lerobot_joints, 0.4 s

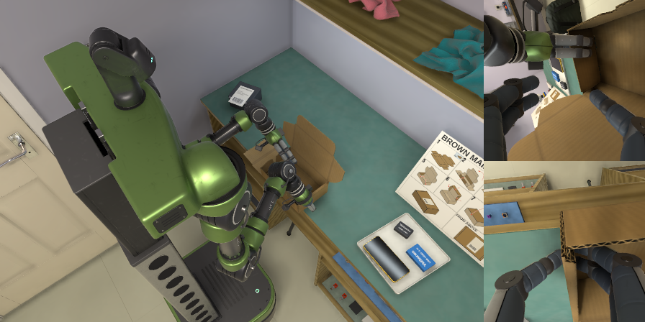R joints -28 -7 104 -42 -100 -63, 445 -127 795, 29 3 -96, -2 100 2, 4, tips 0 -6 143, 12 15 145, -12 15 145. L joints -8 -1 109 23 -90 -91, 468 0 917, 0 -90 -44, 35 41 -84, 60, tips 0 39 145, 12 -38 147, -12 -38 147. Torso joints 640. Base. Camera -48 -636 2121, 25 52 -82, 82 -57 -11
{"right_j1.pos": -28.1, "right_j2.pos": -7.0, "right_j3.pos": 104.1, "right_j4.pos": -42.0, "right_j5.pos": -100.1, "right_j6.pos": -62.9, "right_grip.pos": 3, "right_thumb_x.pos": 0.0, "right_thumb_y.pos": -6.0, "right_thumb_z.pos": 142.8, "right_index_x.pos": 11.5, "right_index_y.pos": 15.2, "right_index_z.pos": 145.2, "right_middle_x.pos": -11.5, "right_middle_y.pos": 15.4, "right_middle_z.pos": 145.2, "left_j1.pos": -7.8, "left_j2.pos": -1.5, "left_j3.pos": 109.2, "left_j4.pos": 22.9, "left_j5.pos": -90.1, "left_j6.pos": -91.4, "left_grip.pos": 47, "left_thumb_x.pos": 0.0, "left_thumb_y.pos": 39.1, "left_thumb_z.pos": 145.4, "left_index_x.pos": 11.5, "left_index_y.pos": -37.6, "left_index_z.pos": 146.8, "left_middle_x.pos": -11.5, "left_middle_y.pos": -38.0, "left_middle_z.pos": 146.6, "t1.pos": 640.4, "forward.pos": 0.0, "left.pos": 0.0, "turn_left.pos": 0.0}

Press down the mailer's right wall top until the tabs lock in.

{"right_j1.pos": -28.2, "right_j2.pos": -6.9, "right_j3.pos": 103.8, "right_j4.pos": -42.2, "right_j5.pos": -100.1, "right_j6.pos": -62.7, "right_grip.pos": 0, "right_thumb_x.pos": 0.0, "right_thumb_y.pos": 5.6, "right_thumb_z.pos": 137.1, "right_index_x.pos": 11.5, "right_index_y.pos": 9.6, "right_index_z.pos": 142.9, "right_middle_x.pos": -11.5, "right_middle_y.pos": 6.6, "right_middle_z.pos": 142.0, "left_j1.pos": -18.2, "left_j2.pos": 3.2, "left_j3.pos": 102.5, "left_j4.pos": 20.8, "left_j5.pos": -86.4, "left_j6.pos": -76.5, "left_grip.pos": 48, "left_thumb_x.pos": 0.0, "left_thumb_y.pos": 39.6, "left_thumb_z.pos": 145.7, "left_index_x.pos": 11.5, "left_index_y.pos": -37.3, "left_index_z.pos": 146.4, "left_middle_x.pos": -11.5, "left_middle_y.pos": -37.6, "left_middle_z.pos": 146.8, "t1.pos": 640.3, "forward.pos": 0.0, "left.pos": 0.0, "turn_left.pos": 0.0}
